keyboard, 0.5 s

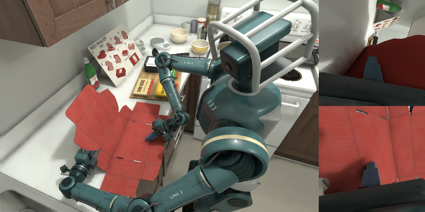R -78 773 586, -78 62 -3, -62 -78 11, 0. L -306 715 511, 19 12 97, 2 -99 11, 0. Base. Camera 788, -2 69 73, 100 3 0

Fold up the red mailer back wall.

L> d44 r1 s12 k3 e20 l2
